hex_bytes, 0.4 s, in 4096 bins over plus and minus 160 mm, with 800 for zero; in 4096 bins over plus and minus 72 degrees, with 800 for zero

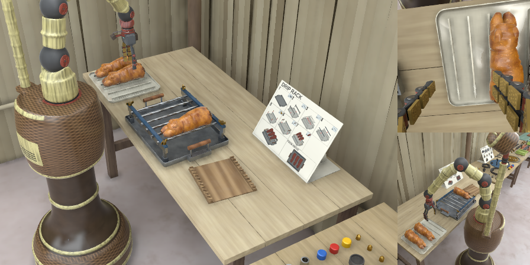R -365 1286 2429, 1 100 -2, -43 2 90, 98. Base. Camera 1462, 0 58 81, 100 0 0

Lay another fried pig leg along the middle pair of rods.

87AC39962800809801412800800800
